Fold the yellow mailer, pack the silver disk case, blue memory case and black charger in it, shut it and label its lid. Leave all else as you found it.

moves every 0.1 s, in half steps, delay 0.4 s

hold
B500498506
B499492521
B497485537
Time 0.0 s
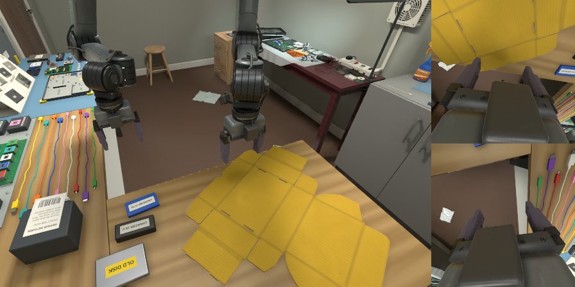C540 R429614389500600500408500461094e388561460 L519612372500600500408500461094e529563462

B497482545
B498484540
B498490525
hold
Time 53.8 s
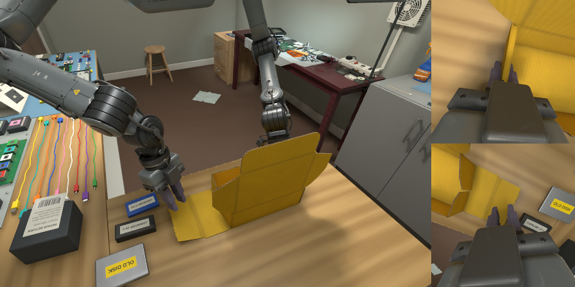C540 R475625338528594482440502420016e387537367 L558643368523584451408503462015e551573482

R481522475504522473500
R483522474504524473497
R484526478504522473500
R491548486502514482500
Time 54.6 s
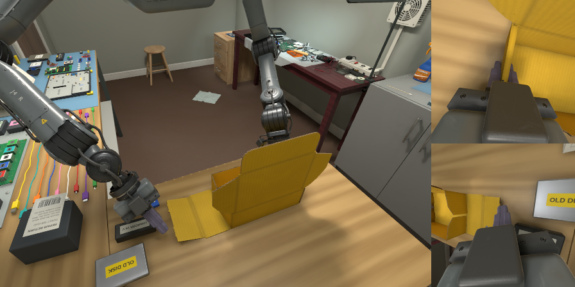C540 R468636326555579472424534444000e373539376 L558643368523584451408503462015e551573483

hold
hold
hold
R508500504
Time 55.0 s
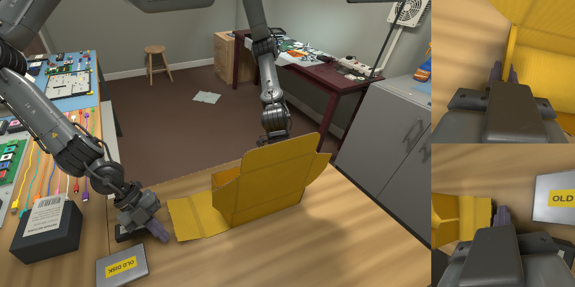C540 R468643326557577471424536446000e377545378 L558643368523584451408503462015e551573482

R517500507
R520500508502500499500
R518498509502500499510
R515484506501500497500
R515470507501498496531
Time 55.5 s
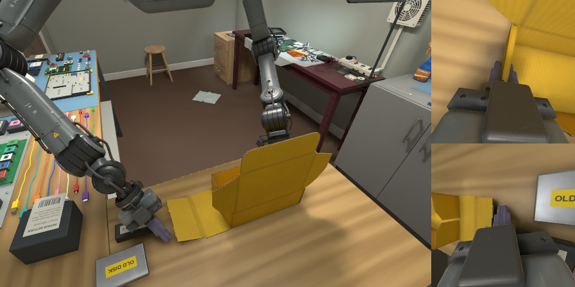C540 R470643326557577471424536446000e377545378 L558643368523584451408503462015e551573482

R513462506502496495500
R513456506502494495533
R522444509504494492500e487474487
R539440521506492487515
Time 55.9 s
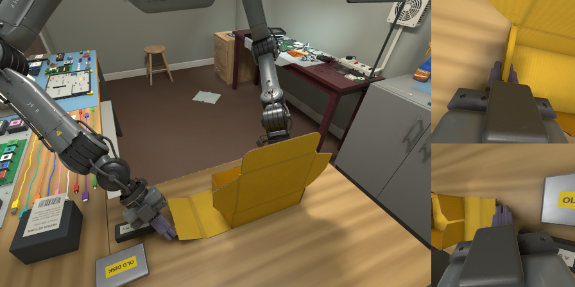C540 R473639326558576471424537447019e377544378 L558643368523584451408503461015e551573483

R555450530504492488500
R564464537502494493500
R573478540
R574490542502498499500
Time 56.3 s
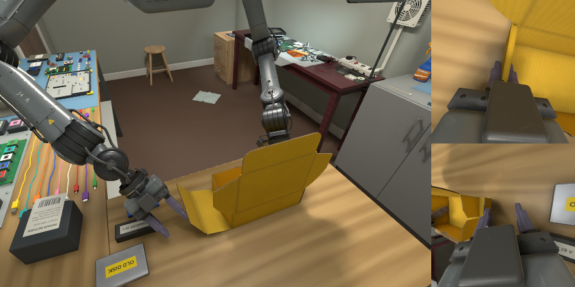C540 R479628329564573476429543444060e375540376 L559643368523584451408503462015e551573483

R573502547
R571514546e549530500
R566528545e554532503
R560536545499502503500e553534507
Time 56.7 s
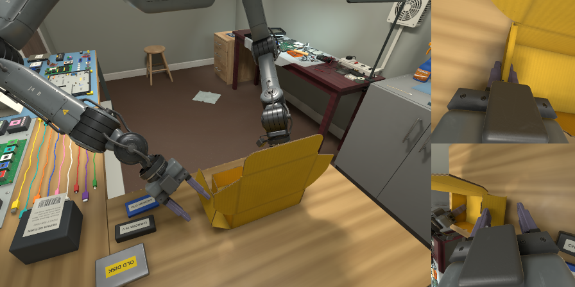C540 R492622336567571478432546443060e378542375 L559643368523584451408503462015e551573482

R531540542496508512500e538530512
R500538536493512522495
R489534523490516527500
R492530507489518529490
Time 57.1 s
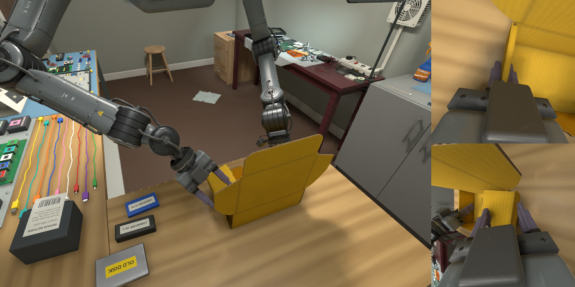C540 R508625345567571478432547443060e389549375 L559643368523584451408503462015e551573482

R497528497488518527500
R496528495490518527492
R494526496490518527500
R496526495489516525488
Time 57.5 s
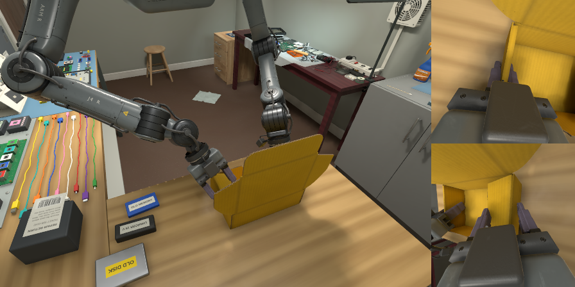C540 R510632351550580466419529450050e399556378 L559643368523584452408503462015e551573482

R492526490488516525500
R494524489488516521490
R485518488494510513490
R485510493498504505474
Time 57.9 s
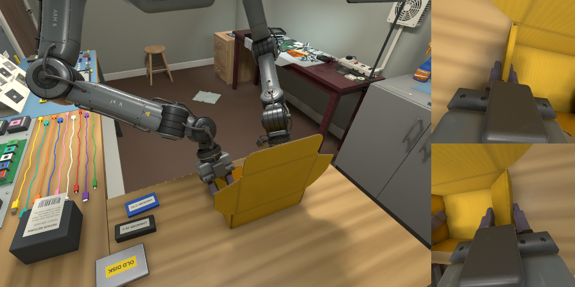C540 R508638349527584454409508460032e409559380 L559643368523584452408503462015e551573482

R487508492
hold
hold
hold
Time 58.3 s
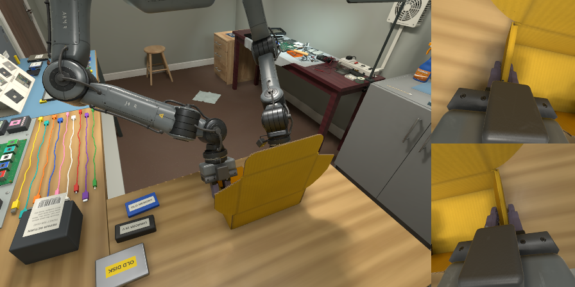C540 R507640348516584448406497466023e414560381 L559643368523584452408503461015e551573482

hold
hold
hold
hold
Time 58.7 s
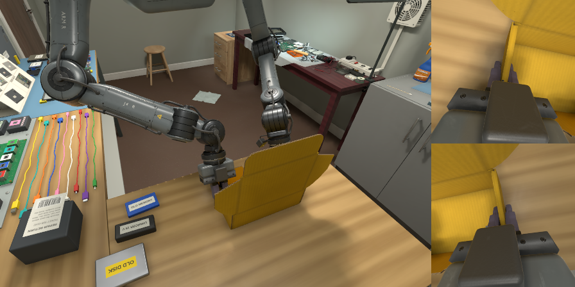C540 R506640347517584449406498465014e413560381 L559643368523584452408503461015e551573482

hold
hold
hold
hold
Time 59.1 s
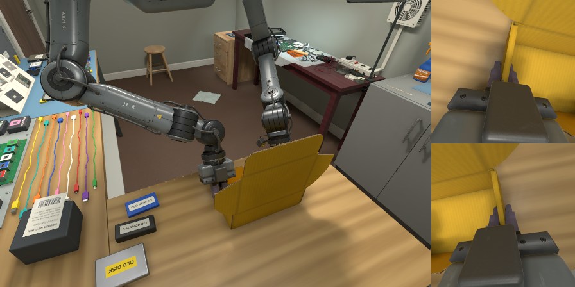C540 R506640347517584449406498465014e413560381 L559643368523584452408503461015e551573482

hold
hold
hold
hold
